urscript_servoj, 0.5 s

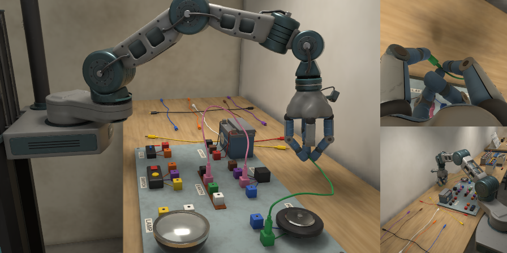R joints 38 -18 49 62 14 63 80, 666 -330 921, 5 -14 -99, -40 -91 11, 3, tips 0 -45 158, 10 0 157, 0 -23 109, -10 0 157. Torso joints 594. Base. Camera 250 -1026 1247, 16 93 -32, 99 -17 1
servoj([0.6656, -0.3098, 0.8598, 1.0817, 0.2457, 1.0912, 1.3972])
rq_move(250)
set_thumb([0.000, -0.045, 0.158])
set_index([0.010, 0.000, 0.157])
set_middle([0.000, -0.023, 0.109])
set_ring([-0.010, 0.000, 0.157])
set_torso([0.594])
set_base([0.000, 0.000, 0.0000])

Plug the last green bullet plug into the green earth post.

rq_move(255)
set_thumb([0.000, -0.006, 0.153])
set_index([0.007, 0.000, 0.156])
set_middle([0.000, -0.023, 0.110])
set_ring([-0.007, 0.000, 0.156])
set_base([0.000, 0.000, -0.0003])
